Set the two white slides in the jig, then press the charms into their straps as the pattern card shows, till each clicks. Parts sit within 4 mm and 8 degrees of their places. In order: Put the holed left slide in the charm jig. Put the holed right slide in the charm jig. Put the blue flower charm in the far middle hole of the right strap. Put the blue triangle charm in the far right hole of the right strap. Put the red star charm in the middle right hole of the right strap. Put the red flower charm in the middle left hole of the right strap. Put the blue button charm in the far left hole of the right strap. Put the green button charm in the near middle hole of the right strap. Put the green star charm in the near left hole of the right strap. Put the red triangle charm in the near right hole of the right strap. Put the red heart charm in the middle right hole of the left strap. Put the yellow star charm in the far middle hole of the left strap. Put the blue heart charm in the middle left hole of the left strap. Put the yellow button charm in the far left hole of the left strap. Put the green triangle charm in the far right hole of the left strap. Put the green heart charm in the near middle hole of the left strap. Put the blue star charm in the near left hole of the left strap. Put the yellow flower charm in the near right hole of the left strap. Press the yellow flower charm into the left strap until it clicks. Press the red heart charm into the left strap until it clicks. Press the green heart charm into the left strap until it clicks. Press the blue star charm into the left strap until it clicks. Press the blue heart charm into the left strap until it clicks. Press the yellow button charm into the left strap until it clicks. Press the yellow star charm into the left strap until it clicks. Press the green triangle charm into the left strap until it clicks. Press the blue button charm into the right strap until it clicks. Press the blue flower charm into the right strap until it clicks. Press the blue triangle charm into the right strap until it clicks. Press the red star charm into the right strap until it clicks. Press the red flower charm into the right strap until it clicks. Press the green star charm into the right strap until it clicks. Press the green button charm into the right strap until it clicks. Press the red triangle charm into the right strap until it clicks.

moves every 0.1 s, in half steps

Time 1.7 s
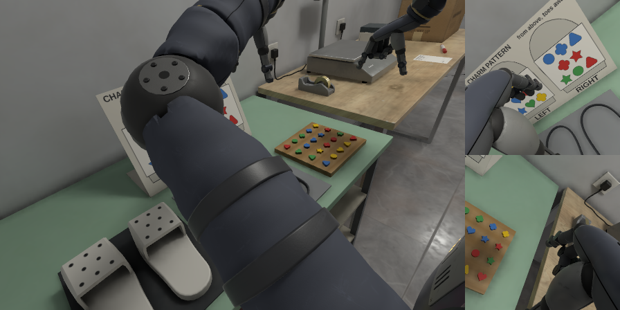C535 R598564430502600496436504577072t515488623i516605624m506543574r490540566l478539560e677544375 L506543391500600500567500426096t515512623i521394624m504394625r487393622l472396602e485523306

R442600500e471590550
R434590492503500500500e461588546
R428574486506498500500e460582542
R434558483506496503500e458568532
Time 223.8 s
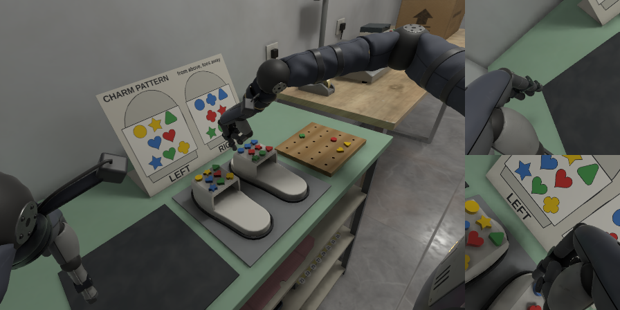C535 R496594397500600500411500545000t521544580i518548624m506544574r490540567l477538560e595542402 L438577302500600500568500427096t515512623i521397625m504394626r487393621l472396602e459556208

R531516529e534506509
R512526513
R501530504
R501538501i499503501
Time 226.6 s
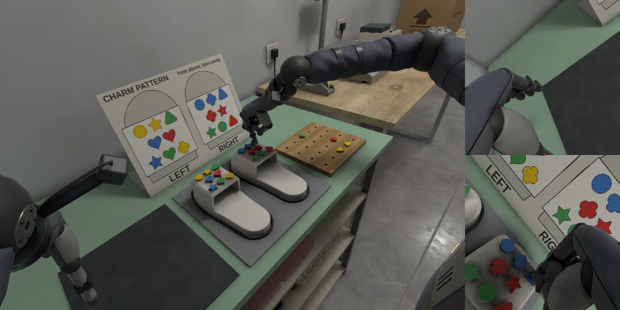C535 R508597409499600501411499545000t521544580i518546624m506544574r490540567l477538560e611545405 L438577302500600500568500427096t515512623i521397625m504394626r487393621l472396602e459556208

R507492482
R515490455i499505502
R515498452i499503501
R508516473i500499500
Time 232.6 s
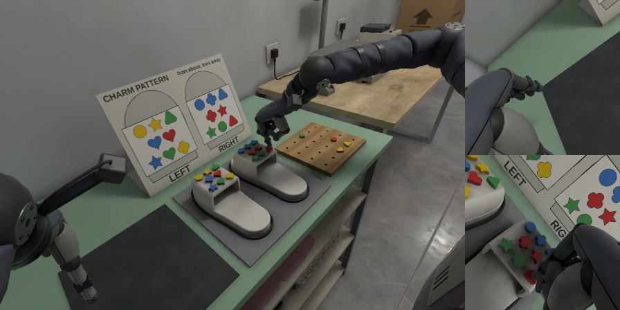C535 R518596399500600500411500545000t521544580i517548625m506544574r490540567l477538560e620544404 L438577302500600500568500427096t515512623i521397625m504394626r487393621l472396602e459556208

Ri500501500
hold
Ri500499500
Ri500499500
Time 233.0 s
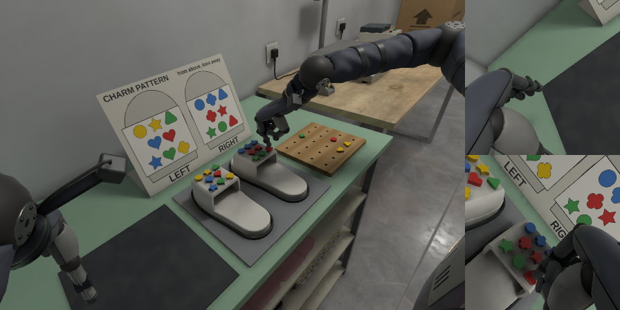C535 R518596399500600500411500545000t521544580i517548625m506544574r490540567l477538560e619543404 L437577302500600500568500427096t515512623i521397625m504394626r487393621l472396602e459556208

Ri500498500
Ri500499500
R503496500500498500500
R508478500500494500500
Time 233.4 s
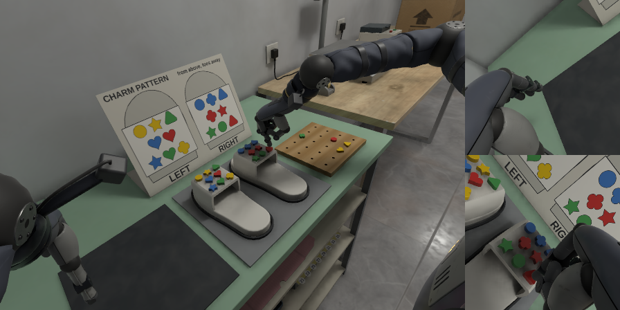C535 R519595399500600500410500544000t521544580i517547624m506544574r490540567l477538560e620543404 L437578302500600500568500427096t515512623i521397625m504394626r487393621l472396602e459556208

R520456500500486500500
R535440499500476500500
R550434500500470500500
R561428500500466500500
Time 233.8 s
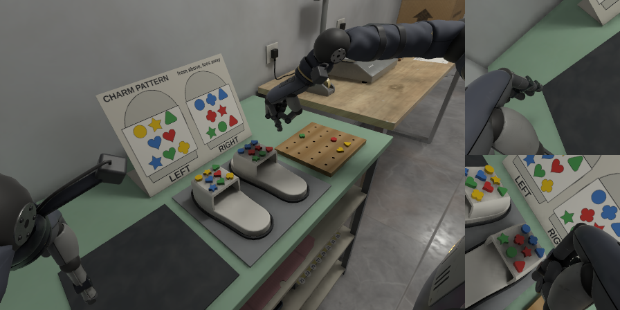C535 R527582399500600501404500527000t521544580i517547624m506544574r490540567l477538560e628541403 L437578302500600500568500427096t515512623i521397625m504394626r487393621l472396602e459556208

R564430500499466499500
R558438500499466499500
R550450500500468500500
R537464501500474500500
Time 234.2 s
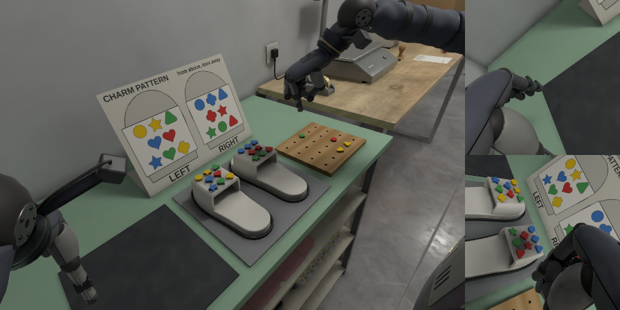C535 R539569398499600501400499503000t521544580i517547624m506544574r490540567l477538560e639542400 L438577302500600500568500427096t515512623i521397625m504394626r487393621l472396602e459556208

R525478501499484499500
hold
R503498500500498500500
Re503494497
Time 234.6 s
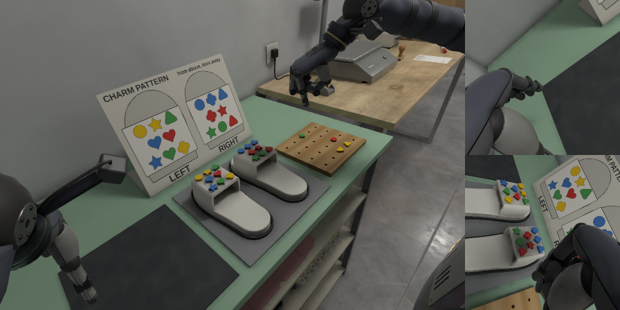C535 R541567398500600501400500497000t521544580i517547624m506544574r490540567l477538560e641542400 L437578302500600500568500427096t515512623i521397625m504394626r487393621l472396602e459556208

hold
hold
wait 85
Rt500500501i500502501
Rt500501509i499513504m500500507r500500502
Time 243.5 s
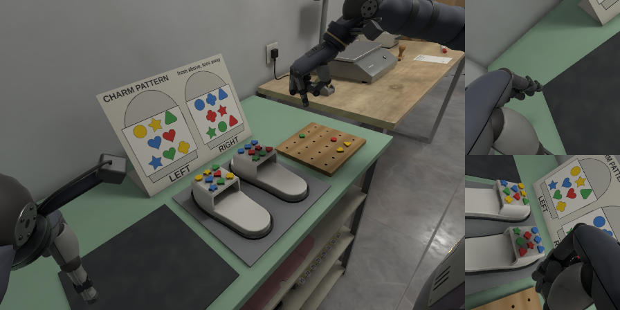C535 R541567398500600501400500498000t521544580i517547624m506544574r490540567l477538560e641542399 L438578302500600500568500427096t515512623i521397625m504394626r487393621l472396602e459556208

Rt497489532i497532504m499507526r499500518l501498508
Rt495463543i501543503m498533546r498516543l500504531
Rt494446533i503541499m498556543r497547552l496532547
Rt497456514i505531495m499551524r498561537l495565534
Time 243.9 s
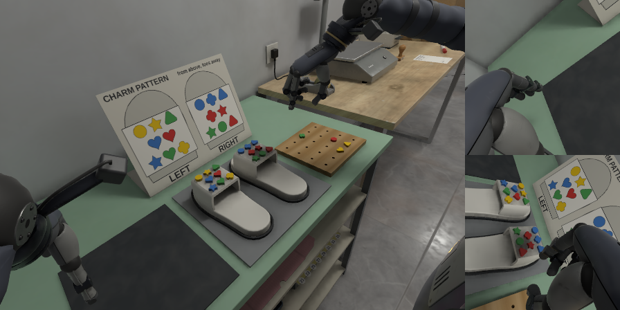C535 R541568398500600501400500498050t517515624i517589628m503571620r488553609l477542591e641542399 L438578302500600500568500427096t515512623i521397625m504394626r487393621l472396602e459556208

Rt499475500i504517496m501534506r499550514l496557514
Rt500490498m500515500r500527500l496533497
Rm500507500r500511498l499511496
Rr500505499
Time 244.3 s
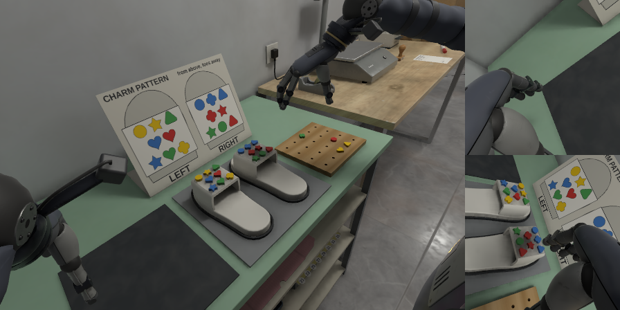C535 R541567398500600501400500498096t515489623i521606624m504605626r487605622l472599605e641542399 L438578302500600500568500427096t515512623i521397625m504394626r487393621l472396602e459556208

Rl500505498
hold
Rl500502499
hold
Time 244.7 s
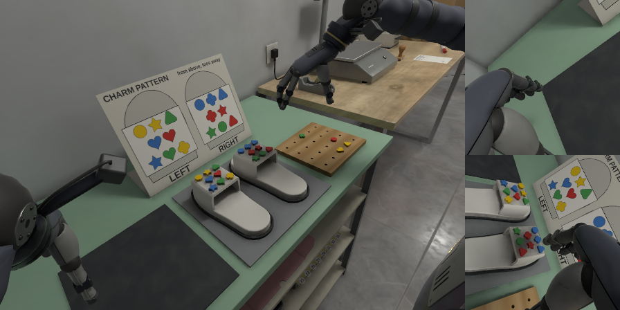C535 R541567398500600501400500498096t515488623i521606624m504606626r487607622l473603603e641542399 L437578302500600500568500427096t515512623i521397625m504394626r487393621l472396602e459556208

hold
hold
hold
hold
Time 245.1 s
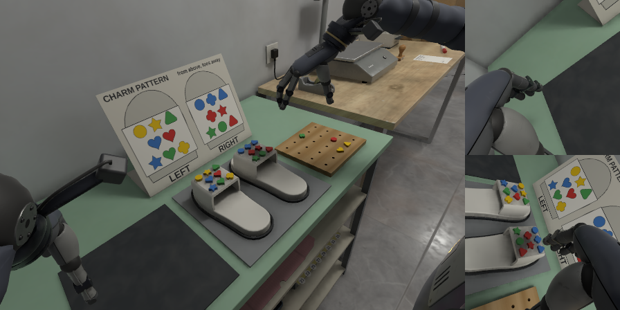C535 R541567398500600501400500498096t515488623i521606624m504606626r487607622l472604602e641542399 L438578302500600500568500427096t515512623i521397625m504394626r487393621l472396602e459556208

done
